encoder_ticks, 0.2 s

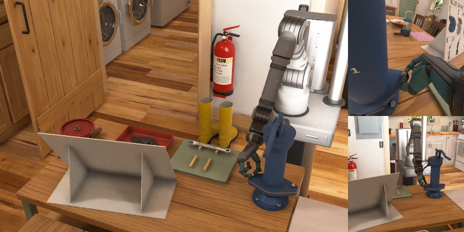R joints 2 23 -7 131 -14 -20 62, 506 -34 74, 34 42 -84, 74 -67 -4, 4, tips 13 27 90, 16 50 92, 5 38 53. Torso joints 565. Base. Camera 1646 207 1035, -77 -36 -53, -41 91 -2
2075,2312,1964,3534,1886,1822,2749,4,13,27,90,16,50,92,5,38,53,565,0,0,2048

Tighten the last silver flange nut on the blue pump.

2065,2311,1959,3534,1904,1822,2746,6,13,25,90,16,52,92,5,38,53,565,0,0,2048
